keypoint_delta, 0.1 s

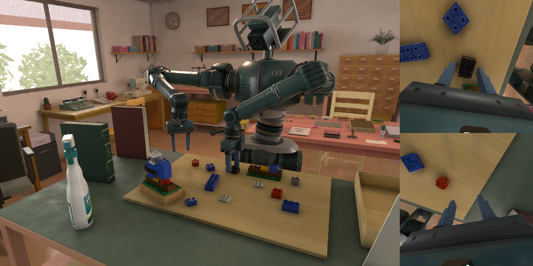R -93 392 1056, 0 100 0, -98 0 -21, 50. L 121 435 951, 0 100 0, 62 0 78, 50. Base. Camera 474, -1 29 96, 100 3 0

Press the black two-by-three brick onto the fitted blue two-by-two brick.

R500500500 L500504500500500500500500500 B500500500
